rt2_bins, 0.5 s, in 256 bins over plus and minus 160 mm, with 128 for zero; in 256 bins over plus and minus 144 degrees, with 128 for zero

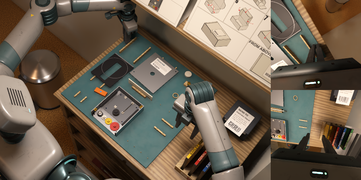R 499 -330 185, 0 0 -100, 1 -100 0, 56. L 756 194 21, 1 0 -100, 39 92 0, 7. Base. Camera -27 -510 1331, 40 32 -86, 67 -74 3

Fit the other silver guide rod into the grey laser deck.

0 128 128 128 128 128 128 143 127 128 128 128 128 129 254 128 128 128
